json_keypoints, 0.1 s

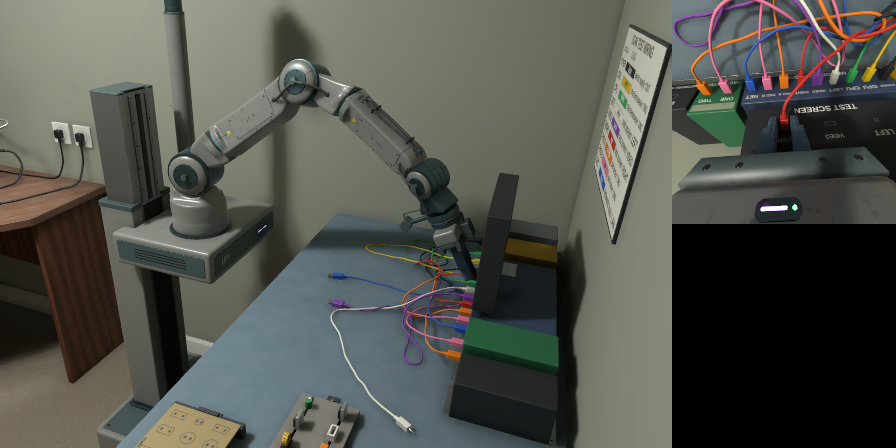R 773 -57 148, 49 1 -87, -1 100 1, 18. Base. Camera 838 -1073 710, -31 85 -43, 93 36 3
{"arm": {"points": [714.2, -57.9, 252.8, 773.0, -75.5, 147.9, 772.5, -37.8, 148.1]}, "base": [0.0, 0.0, 0.000]}

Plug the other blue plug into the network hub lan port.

{"arm": {"points": [713.3, -57.6, 254.8, 771.8, -79.2, 149.8, 771.1, -33.5, 150.0]}, "base": [0.2, 0.0, 0.000]}
